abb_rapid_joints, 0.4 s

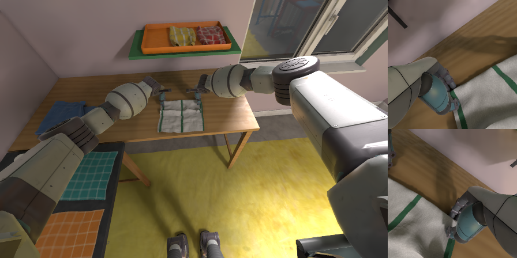R joints 86 21 -115 59 55 -36 68, 878 -113 20, -2 0 -100, 100 0 -2, 24, tips 22 36 152, 30 78 153, 6 83 154. L joints 65 22 -69 57 36 -49 43, 891 139 21, -2 -1 -100, -100 0 2, 29, tips 21 -33 153, 30 -84 154, 6 -83 155. Torso joints 559. Base. Head -6 54. Camera 112 -7 749, 58 -6 -81, -10 -100 0
T_ROB_R: MoveAbsJ [86.2,20.8,-115.2,59.3,55.0,-35.9,68.1], vmax, fine, tool0;
T_ROB_R: g_MoveTo 23.8;
T_ROB_R: Set_thumb [21.9,36.1,152.3];
T_ROB_R: Set_index [29.5,77.8,153.5];
T_ROB_R: Set_middle [5.7,82.7,153.6];
T_ROB_L: MoveAbsJ [65.3,22.2,-68.8,56.8,36.4,-49.4,42.9], vmax, fine, tool0;
T_ROB_L: g_MoveTo 29.4;
T_ROB_L: Set_thumb [21.1,-33.2,152.8];
T_ROB_L: Set_index [29.9,-83.5,154.4];
T_ROB_L: Set_middle [6.0,-82.6,154.5];
Set_torso [558.6];
Set_base [0.0,0.0,0.0];
Set_head [-5.7,54.5];

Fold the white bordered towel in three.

T_ROB_R: MoveAbsJ [85.9,20.5,-115.1,58.6,55.2,-35.7,67.7], vmax, fine, tool0;
T_ROB_R: g_MoveTo 9.5;
T_ROB_R: Set_thumb [22.6,44.0,150.8];
T_ROB_R: Set_index [29.5,71.6,152.7];
T_ROB_R: Set_middle [5.7,78.2,153.1];
T_ROB_L: MoveAbsJ [65.1,22.1,-68.8,56.5,36.1,-48.9,42.9], vmax, fine, tool0;
T_ROB_L: g_MoveTo 21.7;
T_ROB_L: Set_thumb [22.4,-39.4,151.7];
T_ROB_L: Set_index [29.9,-78.6,153.1];
T_ROB_L: Set_middle [6.0,-79.8,153.3];
Set_head [-5.6,54.5];
